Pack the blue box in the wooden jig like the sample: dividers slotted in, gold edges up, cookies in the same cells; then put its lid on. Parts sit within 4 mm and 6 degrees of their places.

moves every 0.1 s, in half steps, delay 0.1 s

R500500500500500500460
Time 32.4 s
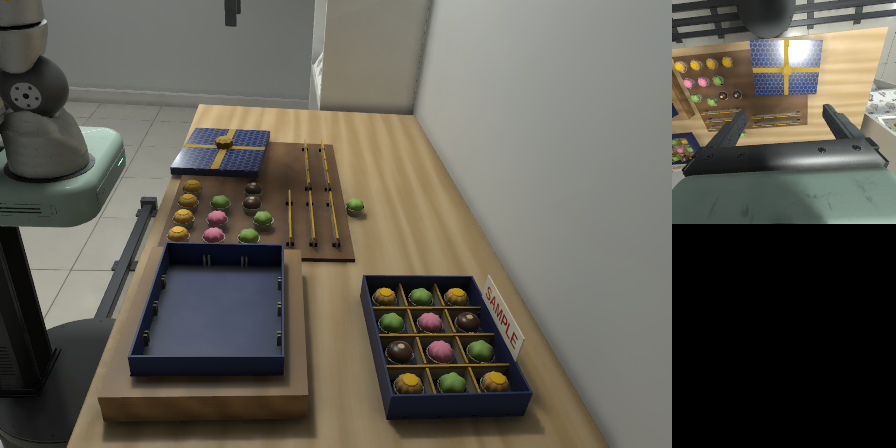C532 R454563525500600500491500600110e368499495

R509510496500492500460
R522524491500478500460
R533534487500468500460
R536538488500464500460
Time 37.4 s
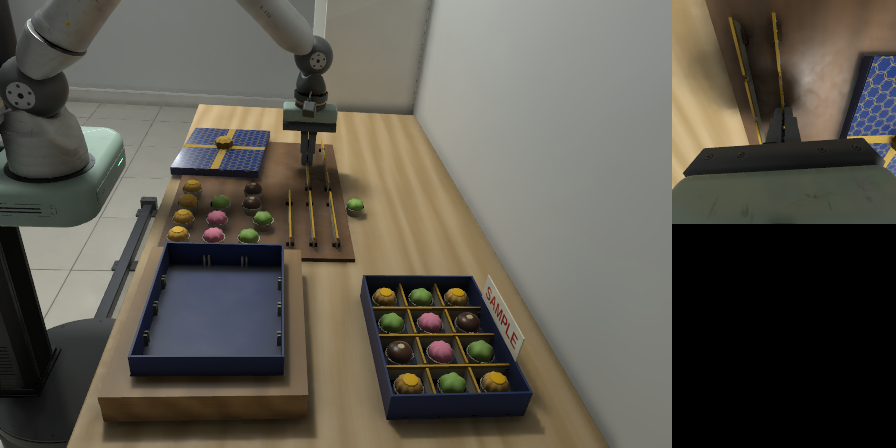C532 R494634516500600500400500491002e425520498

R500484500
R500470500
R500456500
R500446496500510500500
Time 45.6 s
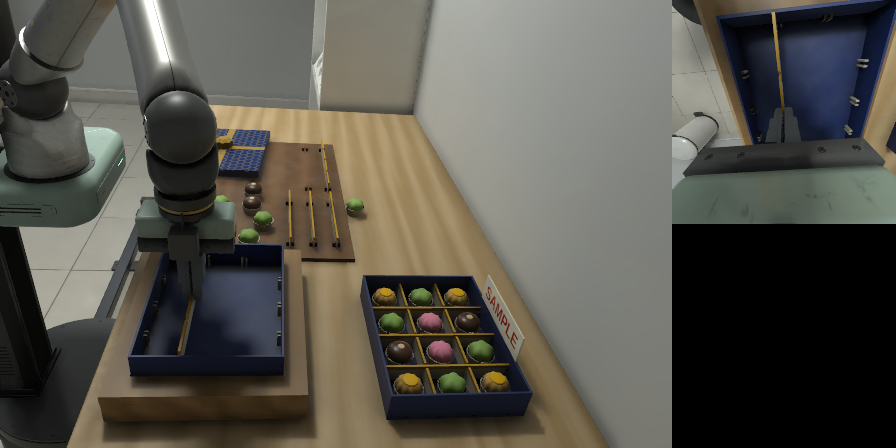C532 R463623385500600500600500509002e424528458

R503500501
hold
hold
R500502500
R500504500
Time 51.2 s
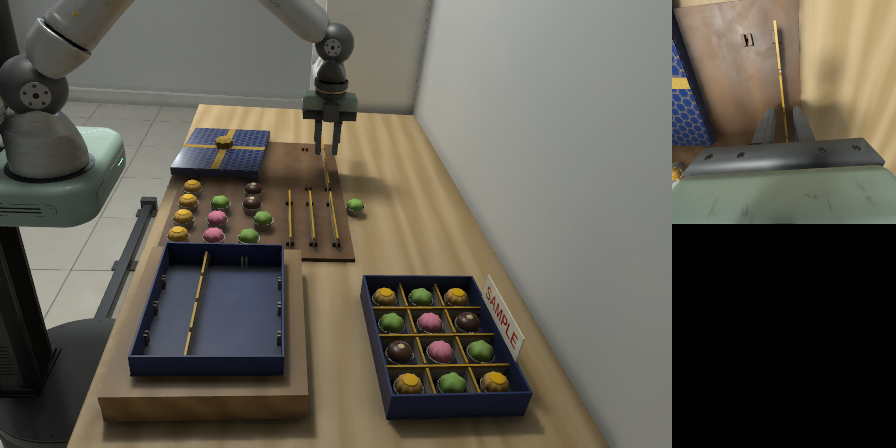C532 R504628517500600500600500509026e425525521

R499500498
hold
hold
R500510500
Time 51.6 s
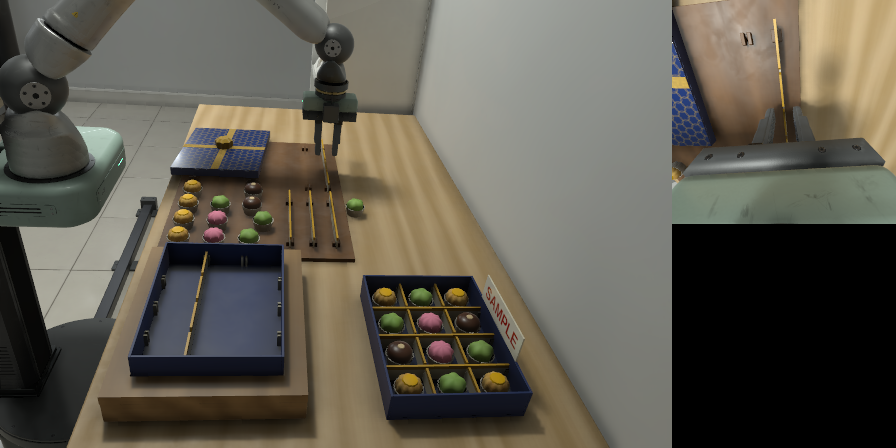C532 R504628517500600500600500509026e425525521

R500522500
R500528500500498500500
R498526501
R498518501
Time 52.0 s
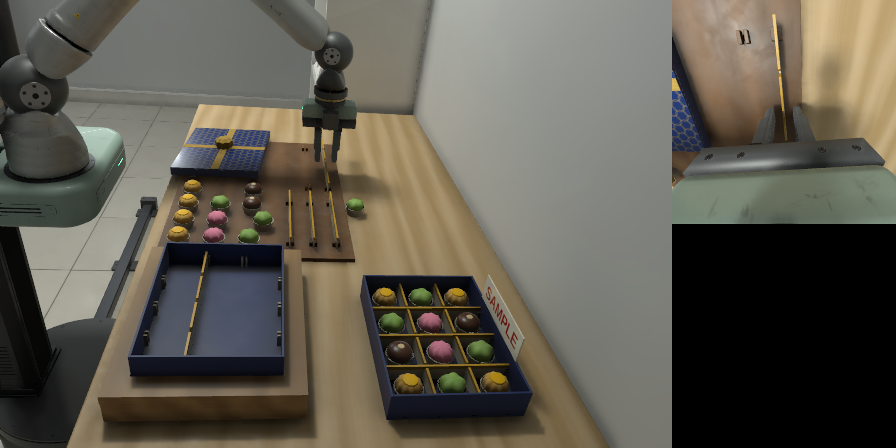C532 R504633517500600500600500510026e427527521

R500512500
hold
R500502500
hold
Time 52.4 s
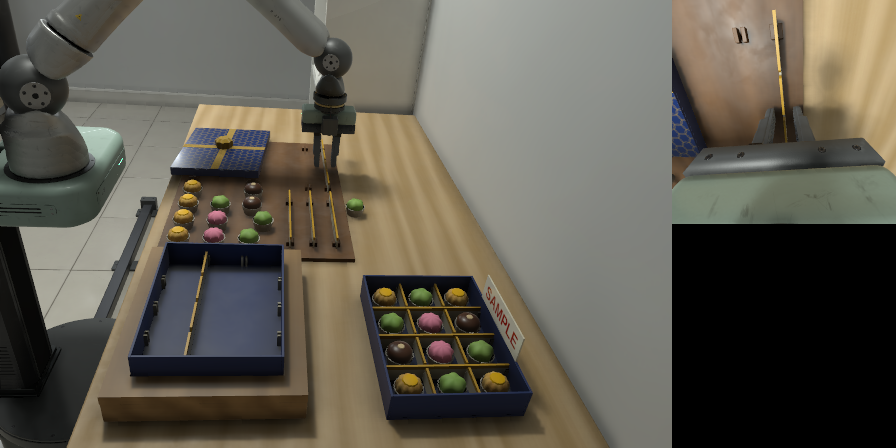C532 R504634517500600500600500510026e428528521

hold
R500500500500500500474
hold
hold
hold
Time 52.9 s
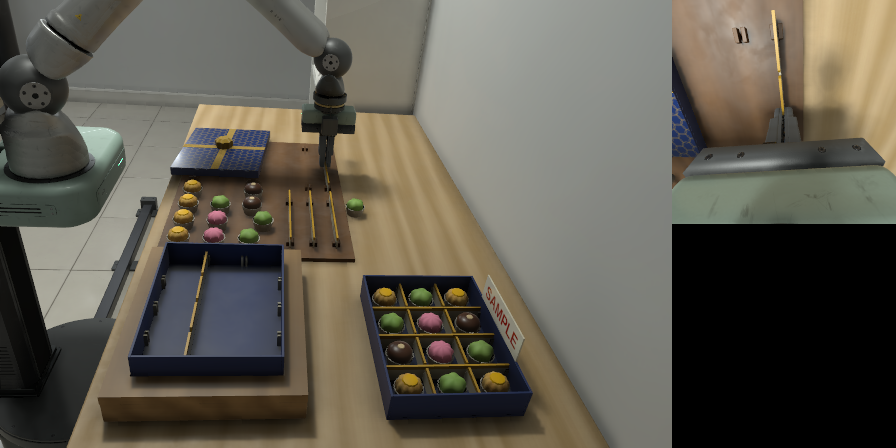C532 R504634517500600500600500510002e428528521

R500496500
R500486500
R500470500
R500456500
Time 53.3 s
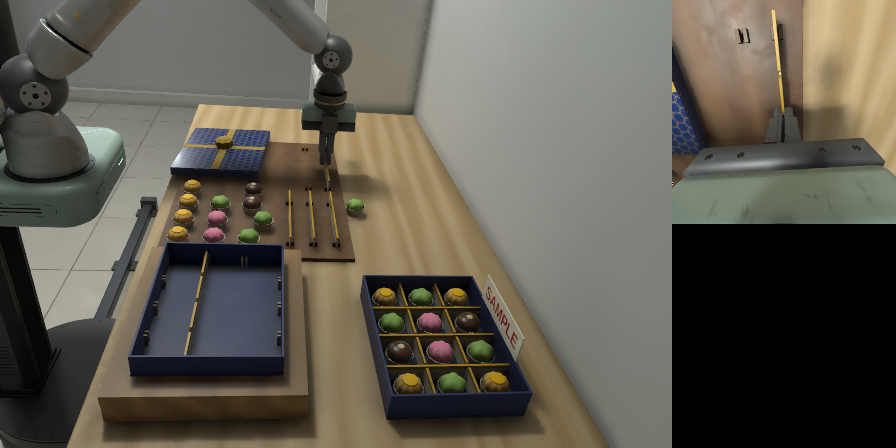C532 R504631517500600500600500510002e426526521

R500442494
R497430482
R493430460
R486444432
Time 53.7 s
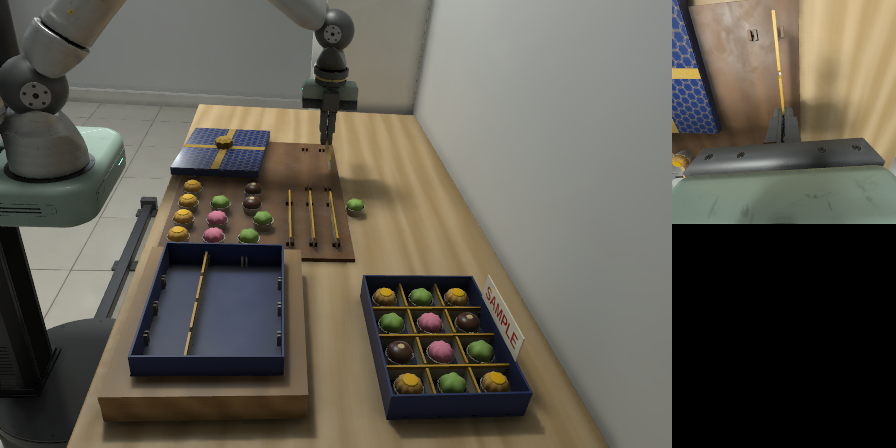C532 R503617512501600500600499510002e421521517

R482466412
R482482402
R481494398
R481500400
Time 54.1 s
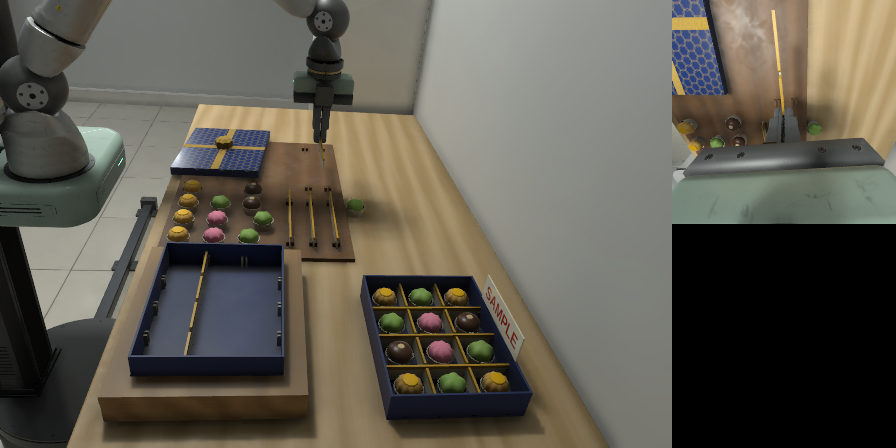C532 R499612491500600500600500510002e418517509

R479500400
R481500398
R481500398
R481500400
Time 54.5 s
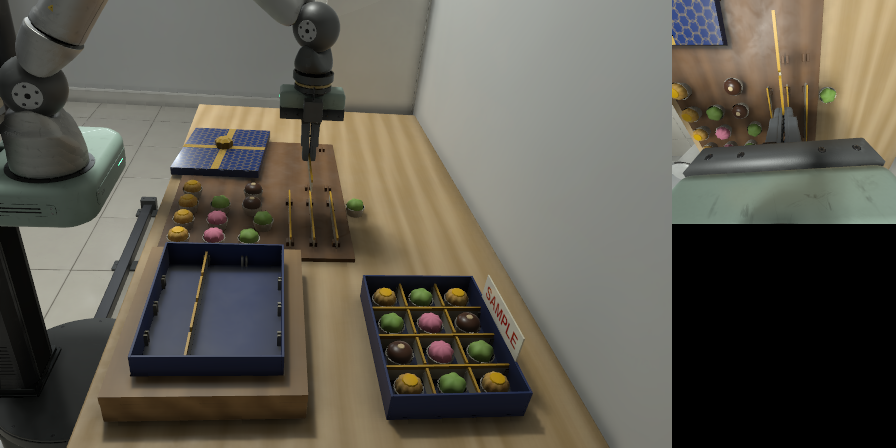C532 R495612469500600500600500510002e419516500

R479500400498502501500
R479500400
R481500400
R481500400
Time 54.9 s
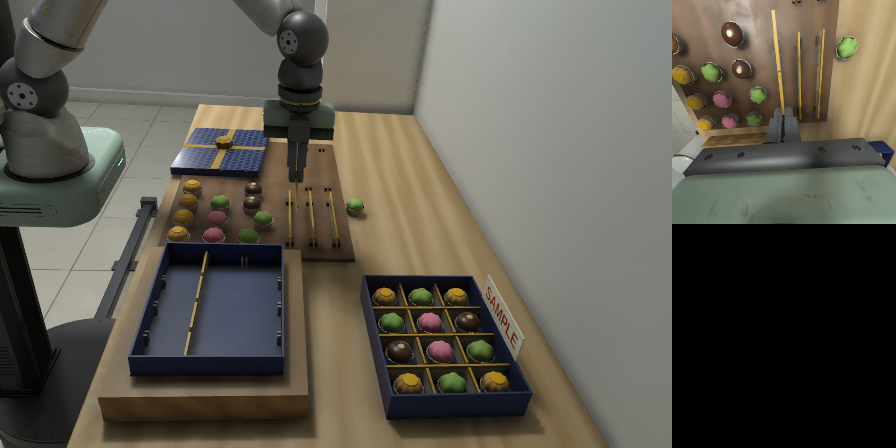C532 R491612449500600500600500509002e420516494

R481500400
R479500400
R481500398
R481500398
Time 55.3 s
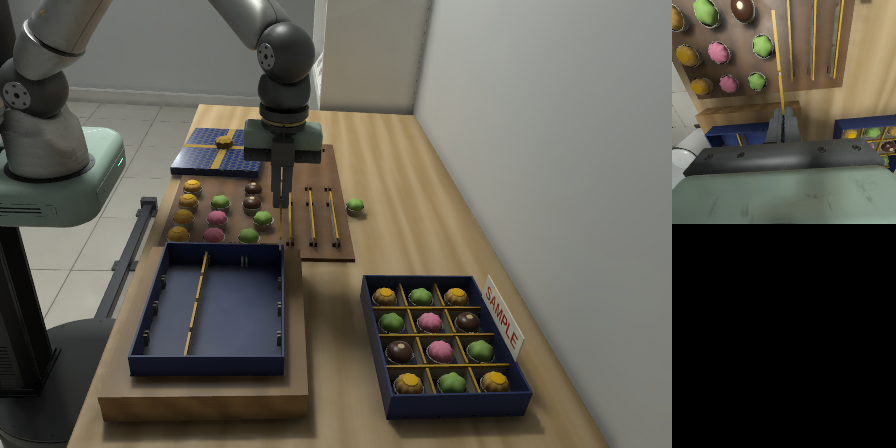C532 R487612427500600500600500509002e423519484

R479502399
R481500400
R482502402
R482504402
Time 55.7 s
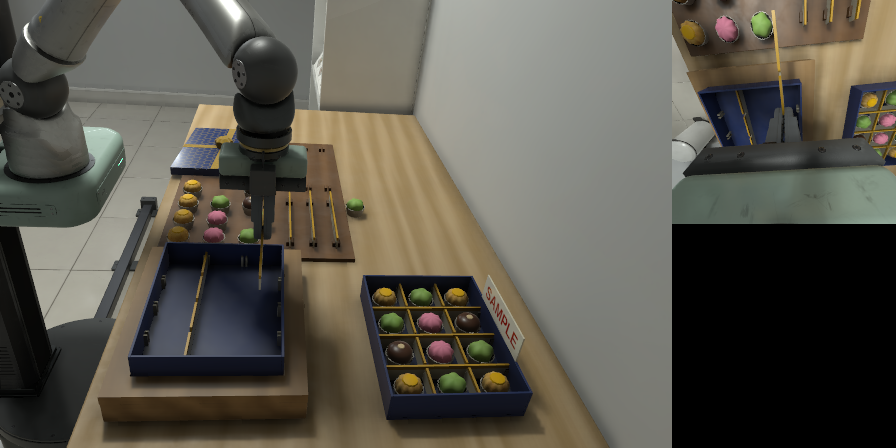C532 R482612404500600500600500509002e426524471

R483508414
R487512434
R493516460
R498516484e510514492
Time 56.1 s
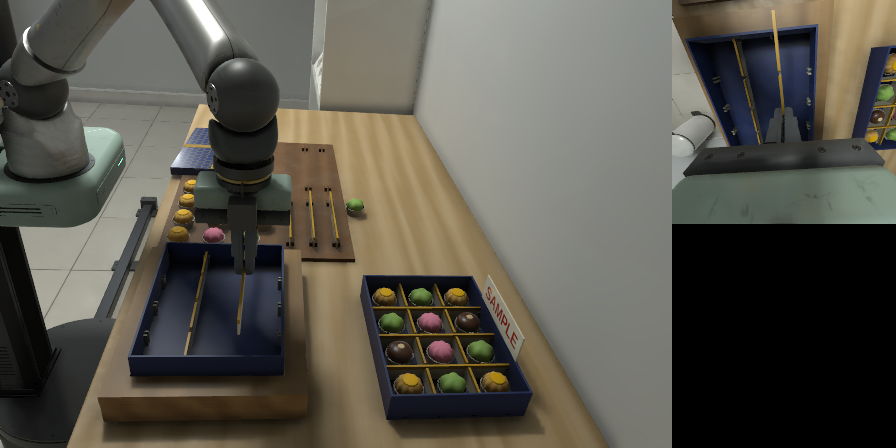C532 R479615387500600500600500509002e428532458

R499514496
R500510500
R500506500
hold
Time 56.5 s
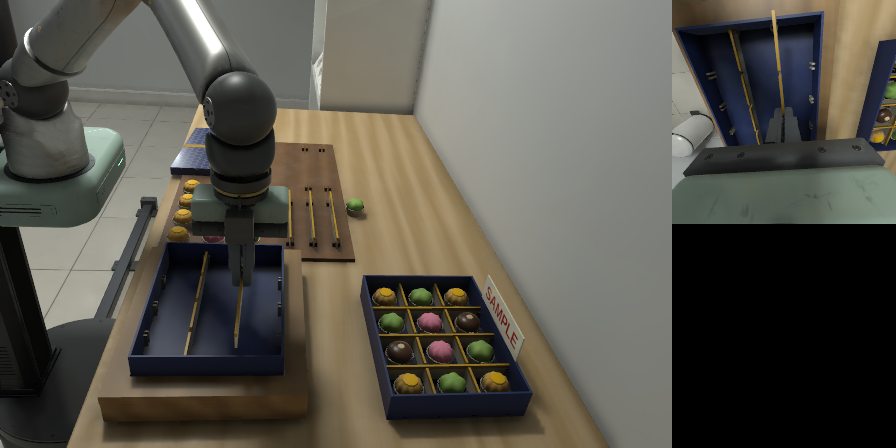C532 R478617386500600500600500509002e429533458

hold
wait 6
R496504500
R493510499
R495516498
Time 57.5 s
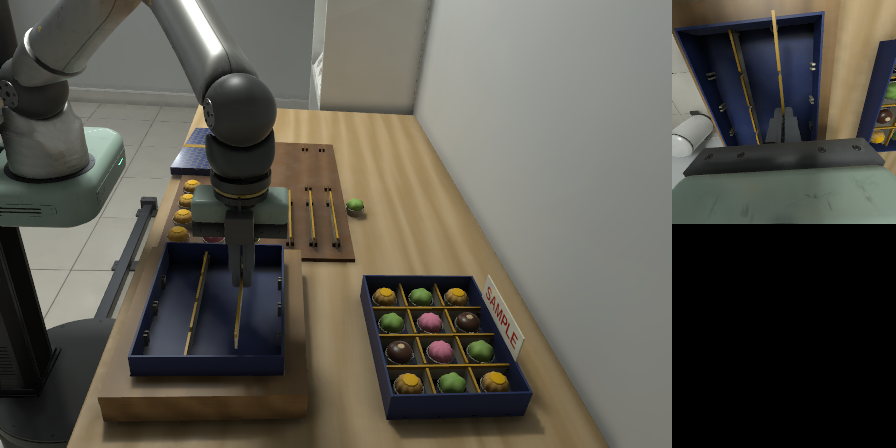C532 R478617387500600500600500509002e429533458

R499520498
R500518500
R500514500
R500508500
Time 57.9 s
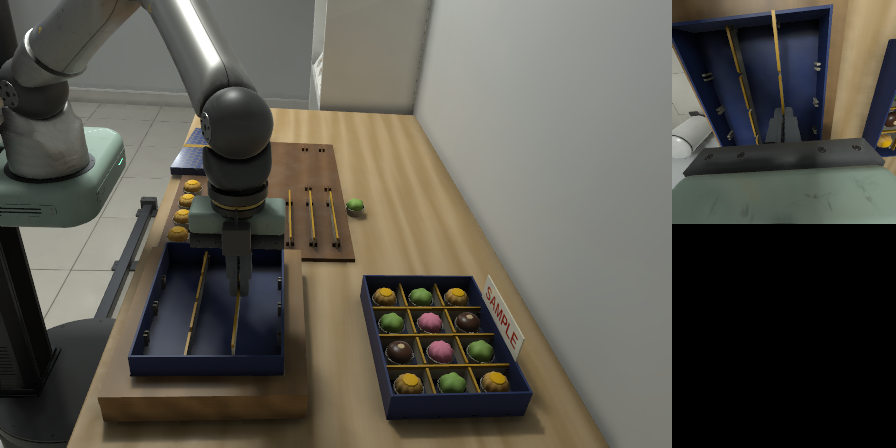C532 R477621386500600500600500509002e430534458

R500506500
R500504500
R500504500
hold
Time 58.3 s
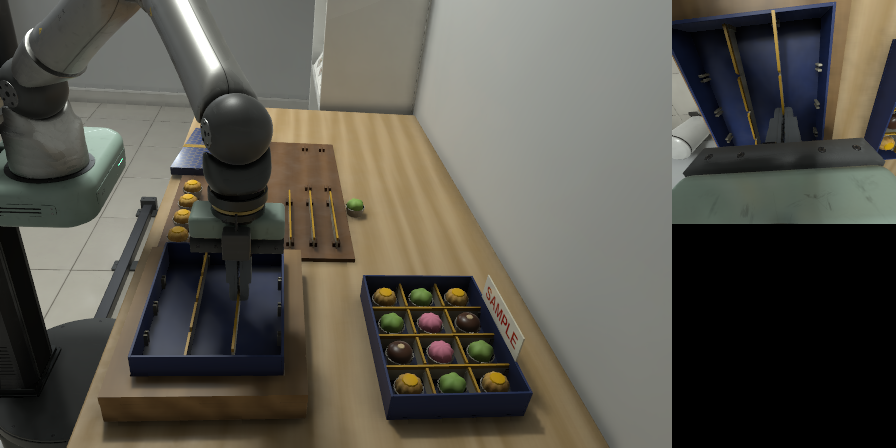C532 R478623386500600500600500509002e430534458

hold
hold
R500502500
R500504500
R500506500
